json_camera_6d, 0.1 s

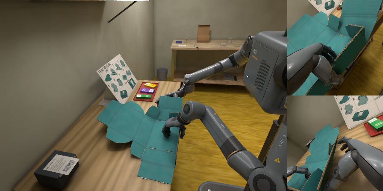R 161 66 1025, -25 74 -63, -95 -5 32, 96, tips 16 -25 116, 32 129 107, 6 118 117, -19 119 114. L 166 205 858, 15 87 48, 82 16 -56, 54, tips 17 -12 123, 27 -87 124, 6 -78 124, -15 -76 121. Base. Camera 1506, -4 -87 -49
{"right": {"position": [0.161, 0.066, 1.025], "rotation": [-0.204, -0.676, -0.708, -0.945, -0.051, 0.322], "gripper": 0.096, "thumb": [0.016, -0.025, 0.116], "index": [0.032, 0.129, 0.107], "middle": [0.006, 0.118, 0.117], "ring": [-0.019, 0.119, 0.114]}, "left": {"position": [0.166, 0.205, 0.858], "rotation": [0.558, -0.473, 0.682, 0.816, 0.162, -0.556], "gripper": 0.054, "thumb": [0.017, -0.012, 0.123], "index": [0.027, -0.087, 0.124], "middle": [0.006, -0.078, 0.124], "ring": [-0.015, -0.076, 0.121]}, "base": [0.000, 0.000, 0.000]}

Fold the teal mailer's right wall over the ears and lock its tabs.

{"right": {"position": [0.120, 0.062, 1.035], "rotation": [-0.280, -0.620, -0.733, -0.916, -0.055, 0.396], "gripper": 0.096, "thumb": [0.017, -0.025, 0.116], "index": [0.031, 0.123, 0.111], "middle": [0.006, 0.119, 0.117], "ring": [-0.019, 0.119, 0.114]}, "left": {"position": [0.170, 0.222, 0.862], "rotation": [0.552, -0.471, 0.688, 0.810, 0.107, -0.576], "gripper": 0.052, "thumb": [0.017, -0.013, 0.123], "index": [0.027, -0.083, 0.125], "middle": [0.006, -0.080, 0.125], "ring": [-0.016, -0.076, 0.121]}, "base": [0.000, 0.000, 0.000]}
